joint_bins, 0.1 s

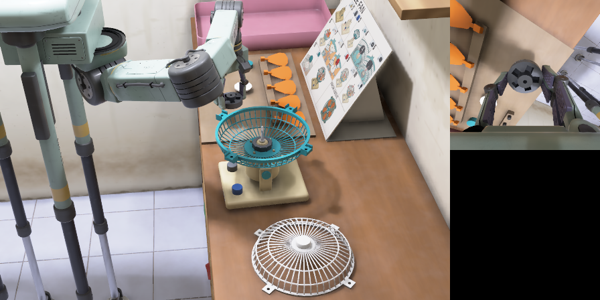R joints 49 110 -79 133 -68 84 142, 536 125 88, 0 0 -100, -84 -55 0, 61. Torso joints 608. Base. Camera 578 -1473 1084, -3 81 -59, 100 2 -3

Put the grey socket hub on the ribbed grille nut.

138 128 138 123 135 137 117 112 129 128 128 128
